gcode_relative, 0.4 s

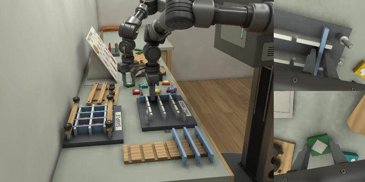R 563 -281 777, 0 0 -100, -94 -34 0, 43. L 495 -7 807, 1 0 -100, -9 -100 0, 17. Base. Camera 735 1076 1304, -14 -91 -39, -98 17 -4

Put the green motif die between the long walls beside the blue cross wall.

T1 G91 G1 X-1.3 Y8.9 Z74.4 A-0.4 B-0.1 C1.0 S32.7
T2 G91 G1 X-0.9 Y43.8 Z34.4 A0.0 B0.0 C-11.5 S16.8
